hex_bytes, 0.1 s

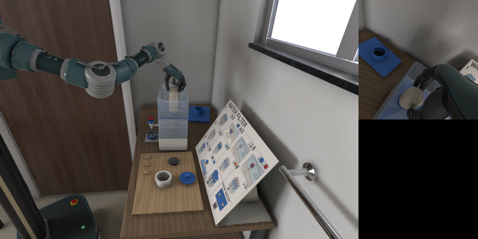R -27 364 983, -12 99 12, 99 11 9, 42, tips 14 18 125, 24 75 126, 6 75 125, -9 40 59, -22 40 53. Base. Camera 628, 0 49 87, 100 0 0

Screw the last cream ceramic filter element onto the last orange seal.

7FF8088038207D867CA927FE81E8008007E18008007DE800800800800800800800800800800
